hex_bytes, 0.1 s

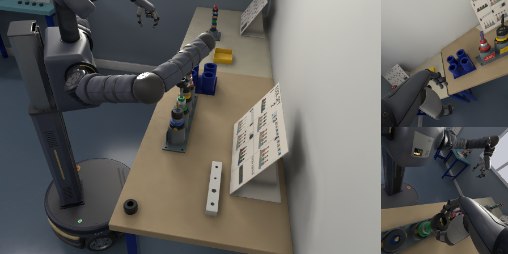R 5 671 1100, 0 100 0, -62 0 79, 43, tips 16 16 125, 24 74 125, 7 74 125, -10 43 56, -22 42 51. L -185 634 1550, 0 100 0, -100 0 -5, 46, tips 15 -16 124, 24 -77 125, 6 -78 125, -10 -40 66, -21 -39 59. Base. Camera 937, 4 65 76, 100 -6 0

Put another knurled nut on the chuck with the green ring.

800802812800800800B5680080080080080080080080080080080080080080080080080080080080080083C800800800800800800800800800800800800800800800800800800
